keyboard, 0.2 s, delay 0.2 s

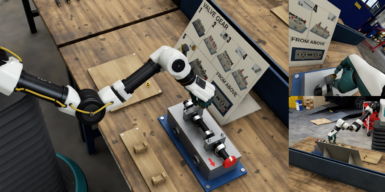R 201 1055 854, 0 100 0, 97 0 -23, 7, tips 14 31 124, 16 62 125, 7 44 66, -10 41 58, -22 41 53. Base. Camera 1197, 0 76 64, 100 0 0

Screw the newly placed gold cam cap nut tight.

> d13 w5 q1 middle 0 1 3 ring 0 0 1 little 0 0 1
